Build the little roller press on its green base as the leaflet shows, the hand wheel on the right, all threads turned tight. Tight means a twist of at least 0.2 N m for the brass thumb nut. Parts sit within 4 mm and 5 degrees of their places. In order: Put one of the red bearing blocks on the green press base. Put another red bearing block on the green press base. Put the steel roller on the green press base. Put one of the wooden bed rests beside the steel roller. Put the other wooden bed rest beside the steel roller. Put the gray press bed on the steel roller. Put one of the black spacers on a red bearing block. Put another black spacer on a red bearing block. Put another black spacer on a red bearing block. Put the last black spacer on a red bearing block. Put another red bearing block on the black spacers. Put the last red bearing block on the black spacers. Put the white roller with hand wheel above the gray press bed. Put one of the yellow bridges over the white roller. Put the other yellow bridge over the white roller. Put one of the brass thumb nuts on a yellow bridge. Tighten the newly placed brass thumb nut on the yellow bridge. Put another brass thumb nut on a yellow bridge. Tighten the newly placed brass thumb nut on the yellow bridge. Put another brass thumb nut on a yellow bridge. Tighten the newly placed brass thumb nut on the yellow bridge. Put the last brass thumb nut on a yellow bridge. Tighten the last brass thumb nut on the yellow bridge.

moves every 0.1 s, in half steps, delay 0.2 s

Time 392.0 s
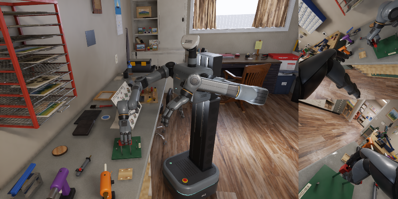C523 R464674491500600498510498401014t517531623i525561624m506560624r486560621e484619601 L531622465500600499590501543096t517513622i529394623m506393625r482393621e641599477

R500500500
hold
hold
hold
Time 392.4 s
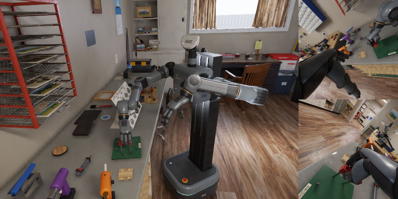C523 R464674491500600498510498401014t517531623i525561624m506560624r486560621e484619601 L530623465500600499590500543096t517513622i529394623m506393625r482393621e641599477

hold
R499500502502498501500
R497502501503496502500
R499500497502496501500
R501498498499496502500
R502500501
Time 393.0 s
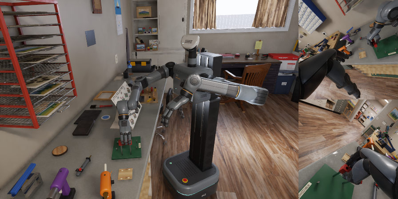C523 R464675491499600499512499401014t518531623i525561624m506560624r486560621e484619600 L530623465500600499590500543096t517513622i529394623m506393625r482393621e641599477

R501502503500504500500
R501502503500506500500
R499502502500506500500t502530488m500487493
R497502501500506500500
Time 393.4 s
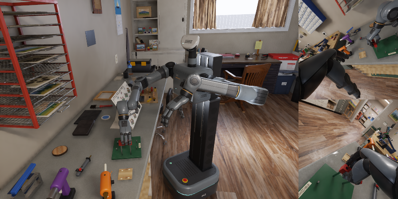C523 R464675491499600499512499401014t518531623i525561624m506560624r486560621e484619601 L530623465500600499590500543096t517513622i529394623m506393625r482393621e641599477

R497500501500506500500
R498500499
R498502499500500500500
R500502500500496500500
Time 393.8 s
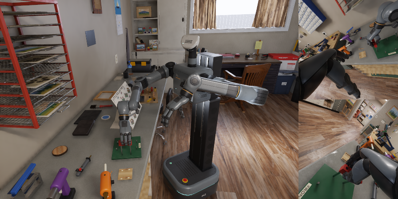C523 R464675491499600499508499400014t517531623i525561624m506561624r486561621e484619601 L531623465500600499590500543096t517513622i529394623m506393625r482393621e641599477

R500500500500494500500
R502500501500494500500
R502500501500494500500
R501500503500494500500
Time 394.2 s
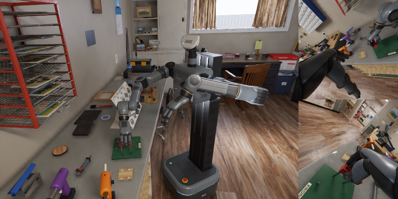C523 R464676491499600499511499401014t517531623i525561624m506560624r486560621e484620600 L530623465500600499590500543096t517513622i529394623m506393625r482393621e641599477

R499502502
R497502501500502500500
R497502501500504500500
R498502499500506500500
